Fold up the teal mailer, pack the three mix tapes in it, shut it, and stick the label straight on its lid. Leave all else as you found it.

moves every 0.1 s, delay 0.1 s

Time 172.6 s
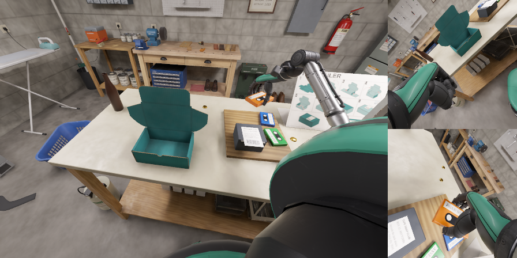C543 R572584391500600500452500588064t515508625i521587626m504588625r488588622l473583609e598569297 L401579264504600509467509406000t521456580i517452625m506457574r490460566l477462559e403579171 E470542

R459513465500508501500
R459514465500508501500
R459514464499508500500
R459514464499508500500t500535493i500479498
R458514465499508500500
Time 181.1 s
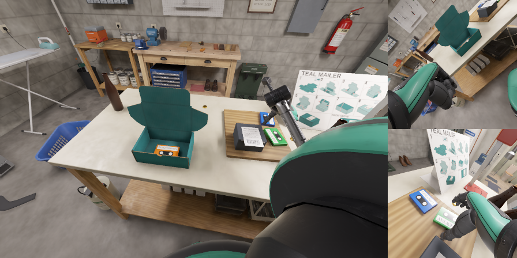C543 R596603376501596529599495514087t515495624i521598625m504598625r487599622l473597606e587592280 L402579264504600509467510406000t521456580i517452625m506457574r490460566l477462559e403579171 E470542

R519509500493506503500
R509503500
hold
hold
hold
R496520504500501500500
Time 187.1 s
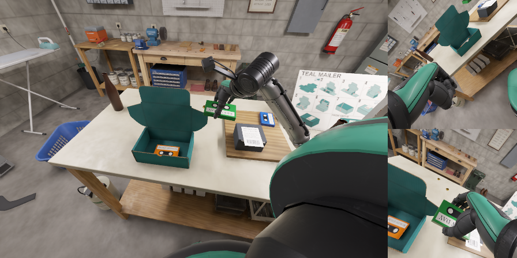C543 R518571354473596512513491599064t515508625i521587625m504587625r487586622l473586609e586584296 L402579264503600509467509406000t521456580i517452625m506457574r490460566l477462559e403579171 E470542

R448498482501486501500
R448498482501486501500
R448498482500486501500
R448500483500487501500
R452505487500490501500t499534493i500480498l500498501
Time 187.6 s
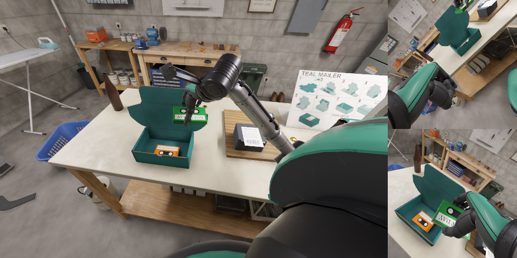C543 R491570344471595506487490599064t515508625i521587625m504587625r487586622l473586609e572583307 L402579264503600509467509406000t521456580i517452625m506457574r490460566l477462559e403579171 E470542

R462519497499498500500
R472534508497508498500
R480545514496514497500t500533494i500482498m501491498r500495500l500499500
R483549517496517497500t500532495i500483499m501492499
R484550518496518497500t500531495
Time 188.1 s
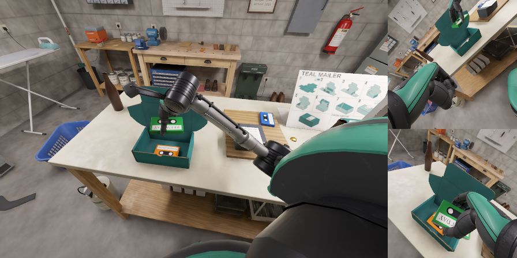C543 R473582344473596503489494599064t514507624i521586625m504587625r487586622l473586609e559586309 L402579264503600509467509406000t521456580i517452625m506457574r490460566l477462559e403579171 E470542

R484548517496517496500t500530496i500484499m500493499e480507495
R488537513497513497500r500496500
R492524509499509498500t500529496
R497511505
Rt501532495i500483499m500492499
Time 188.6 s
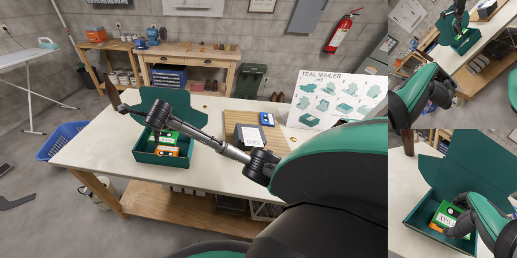C543 R467603351479598503513500599064t514507624i521586625m504587625r487586622l473586609e550590306 L402579264504600509467509406000t521456580i517452625m506457574r490460566l477462559e403579170 E470542

Rt501533495i500482499r500495500
hold
R500503500
R500522500t501534494
R501540500
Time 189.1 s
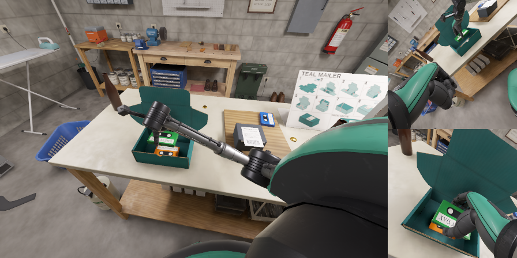C543 R466604352479598503514500599064t515507624i521586625m504587625r487586622l473586609e550590306 L401579264504600509467509406000t521456580i517452625m506457574r490460566l477462559e403579171 E470542

R502542500
R501531500
R501521500
R500514499
R500509500t502533495
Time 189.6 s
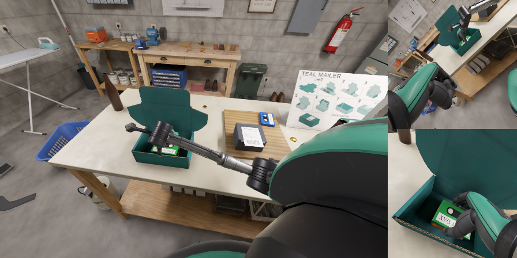C543 R467621352480598503514500599064t515507624i521587625m504587625r487586622l473586609e553594300 L401579264504600509467509406000t521456580i517452625m506457574r490460566l477462559e403579170 E470542

R500506500
R500504500
hold
hold
hold
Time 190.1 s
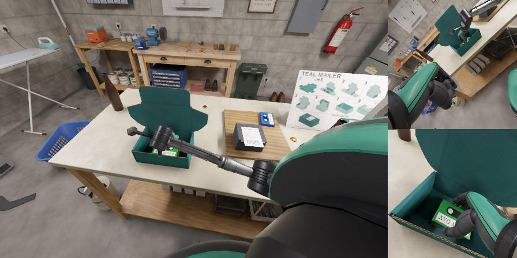C543 R467624352480598503514500599064t515507624i521587625m504587625r487586622l473586609e553595300 L402579264504600509467510406000t521456580i517452625m506457574r490460566l477462559e403579171 E470542

Rt500517499i500491500m500496500r500498500
Rt500499500i500499500m500499500r500499500l499500500
Ri500501500m500501500r500501500l500501500
Rt500499500i500502500m500502500r500502500l501500500
Rt500499500i500503500m500503500r500503500l501502500
Rt500498500i500503500m500503500r500503500l500503500
Rt500495500i500504500m500504500r500504500l500504499
Rt500497500i500502500m500502500l500504499
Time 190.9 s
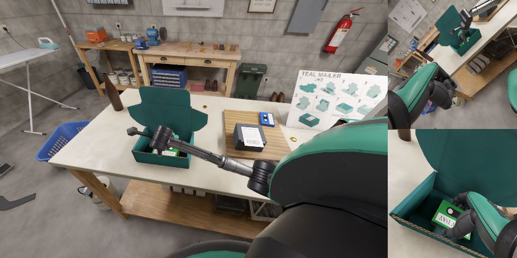C543 R467624352479598503514500599074t515502624i521591626m504591625r487590622l473590609e553595300 L402579264504600509467510406000t521456580i517452625m506457574r490460566l477462559e403579171 E470542

Rt500499500l500503499
Rt500501500i500499500
hold
Rt500501500
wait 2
R500491500t500495500i500506500m500506500r501506500l499505498e501497505
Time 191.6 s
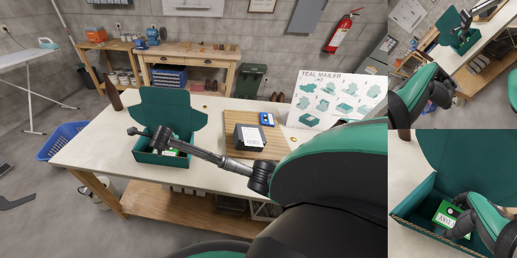C543 R467624352479598503514500599075t515502624i521591626m504592625r487592622l473593608e553595300 L402579264504600509467510406000t521456580i517452625m506457574r490460566l477462559e403579171 E470542

R500480500t500494500i500507500r501507500l499506497
R500465500m500505500
R503455499500501500500
R515459498501505501500
R529472496502510501500
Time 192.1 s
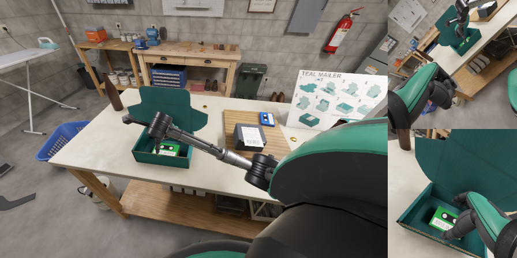C543 R467609351479598504516499599087t515496624i521598625m504598625r488599622l473596607e552592303 L402579264504600509467510406000t521456580i517452625m506457574r490460566l477462559e403579171 E470542

R544486495502514502500e528500494
R553492494503517502500e536500490
R557496494503519502500e539500486
R556497494504519502500e538499483
R555498497504519502500e537497482
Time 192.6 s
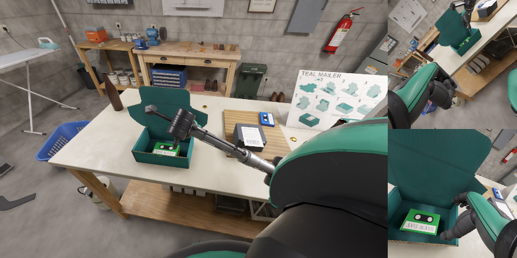C543 R491603349477596515542496591087t515496624i521598625m504598625r488599622l473596607e566592300 L401579264504600509467510406000t521456580i517452625m506457574r490460566l477462559e402579171 E470542

R553498501503519502500e534494484
R549498515502517501500
R544498528501515500500
R541499537501514500500
R539499540501513500500
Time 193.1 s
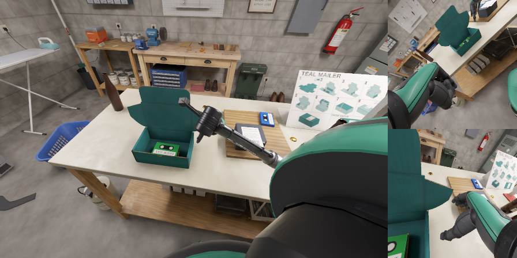C543 R516602356480595525566494575087t515496624i521598626m504598625r488599622l473596607e581589293 L401579264504600509467510406000t521456580i517452625m506457574r490460566l477462559e403579171 E470542

R538498540501513500500e507492505
R538498540501513501500e505491507
R538498540501514501500e502492508
R538498540501513500500e499493510
R538498540501513500500e498493511
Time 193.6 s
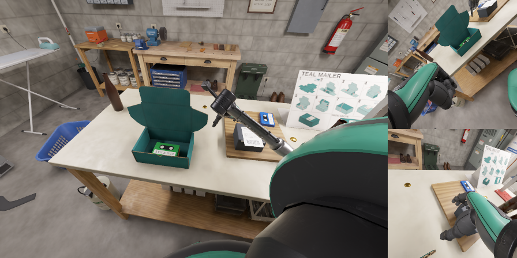C543 R536601377485594530582495557087t515496624i521598626m504598625r488599622l473596607e584586295 L401579264504600509467510406000t521456580i517452625m506457574r490460566l477462559e403579171 E470542

R538498540501513501500
R538497540501513501500
R539498539502513500500
R542500533502515500500
R545503526502517501500e498492510
